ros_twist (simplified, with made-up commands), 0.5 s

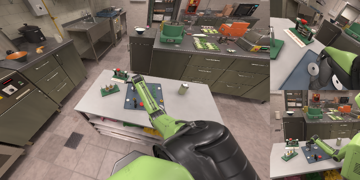R 625 -298 22, 5 8 -100, 86 -52 0, 35, tips 15 12 111, 15 81 112, 6 43 74, -10 40 66. Head -28 49. Camera 119 -37 633, 58 -31 -75, -48 -88 0

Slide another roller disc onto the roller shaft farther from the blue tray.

twist: {linear: {x: 0.006, y: -0.001, z: -0.034}, angular: {x: 0.00, y: 0.00, z: 0.02}}
gripper: {position: 0.031}
thumb: {thumb_x: 0.002, thumb_y: 0.008, thumb_z: -0.010}
index: {index_x: 0.002, index_y: -0.009, index_z: -0.011}
middle: {middle_x: 0.000, middle_y: 0.000, middle_z: 0.000}
ring: {ring_x: 0.000, ring_y: 0.000, ring_z: 0.000}
head: {pan: 0.00, tilt: 0.00}
